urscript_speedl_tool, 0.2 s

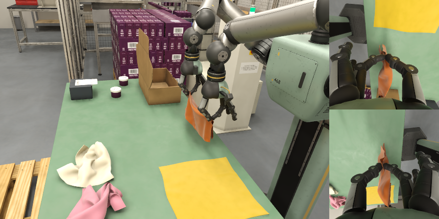R 129 430 958, 5 100 1, 97 -5 25, 0, tips 0 -12 145, 23 78 145, 0 4 146, -23 78 145. L 189 431 746, 5 100 0, -96 5 -26, 0, tips 0 11 143, 23 -78 145, 0 -5 142, -23 -78 145. Base. Camera 587, 2 48 88, 100 -4 0

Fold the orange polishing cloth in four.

speedl(in_tool([0.000, 0.000, 0.000, 0.00, 0.00, 0.00]), a=5) # right
rq_move(255) # right
set_thumb([0.000, 0.000, 0.000]) # right
set_index([0.000, 0.000, 0.000]) # right
set_middle([0.000, 0.000, 0.000]) # right
set_ring([0.000, 0.000, 0.000]) # right
speedl(in_tool([0.000, 0.000, 0.000, 0.00, 0.00, 0.00]), a=5) # left
rq_move(255) # left
set_thumb([0.000, 0.000, 0.000]) # left
set_index([0.000, 0.000, 0.000]) # left
set_middle([0.000, 0.000, 0.000]) # left
set_ring([0.000, 0.000, 0.000]) # left
set_base([0.000, 0.000, 0.00])
